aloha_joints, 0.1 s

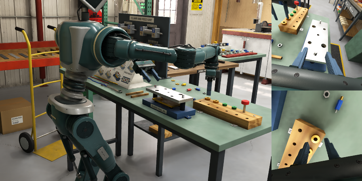R joints 83 56 -85 79 -94 90 -108, 521 -386 82, 0 -2 -100, 76 64 -2, 42. L joints 74 17 -91 114 -117 32 13, 321 -181 128, -1 -86 -50, -100 0 1, 50. Torso joints 419. Base. Camera -657 -1355 506, 57 77 -28, 81 -59 3
[1.295, 0.291, -1.583, 1.989, -2.036, 0.564, 0.229, 0.45, 1.457, 0.985, -1.475, 1.375, -1.648, 1.570, -1.885, 0.38, 0.419, 0.000, 0.000, 0.000]

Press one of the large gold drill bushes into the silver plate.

[1.283, 0.285, -1.588, 1.978, -2.053, 0.560, 0.226, 0.45, 1.457, 0.985, -1.475, 1.374, -1.648, 1.570, -1.885, 0.38, 0.419, 0.000, 0.000, 0.000]
